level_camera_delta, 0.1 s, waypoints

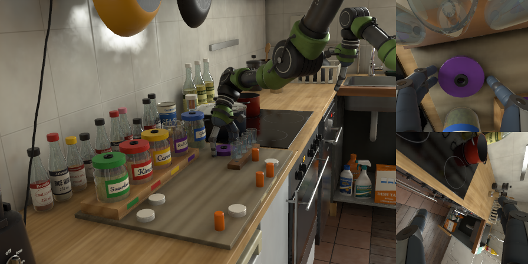R 502 231 1512, -24 65 72, -21 -76 62, 126, tips 0 -75 146, 12 74 147, -12 74 147. L 63 436 1269, 0 100 0, -64 0 -77, 92, tips 0 56 146, 12 -54 147, -12 -54 147. Base. Camera 460, -2 28 96, 100 6 0

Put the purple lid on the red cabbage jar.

R500500499500499500500i500500500m500500500 L500499500499500501494t500496500i500504500m500505500 B500500500
